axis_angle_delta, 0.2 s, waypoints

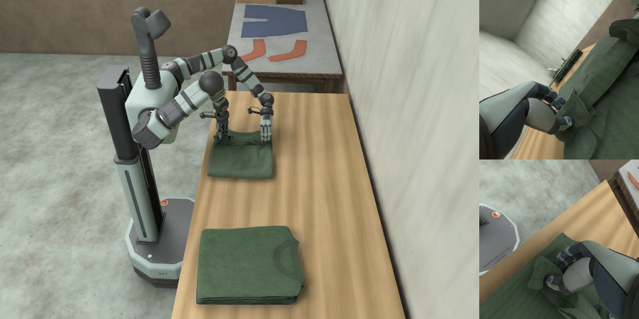R 300 96 45, 1 -41 -91, 1 91 -41, 24, tips 12 22 104, 17 58 105, 3 58 105, -10 56 102. L 504 94 44, 1 -50 -87, 0 87 -50, 24, tips 13 -21 105, 17 -58 105, 4 -58 105, -10 -56 102. Base. Camera 484 -1305 1188, -5 74 -67, 100 6 -1

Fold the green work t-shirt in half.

right position: 0.0 0.0 0.0; gripper: 2.2; thumb: 0.0 0.0 0.1; index: 0.0 -0.1 0.0; middle: 0.0 0.0 0.0; ring: 0.0 0.1 0.0
left position: 0.0 0.0 0.0; gripper: 2.4; thumb: 0.0 0.0 0.0; index: 0.0 0.1 0.0; middle: 0.0 0.1 0.0; ring: -0.1 -0.2 0.0
base: 0.0 0.0 0.0
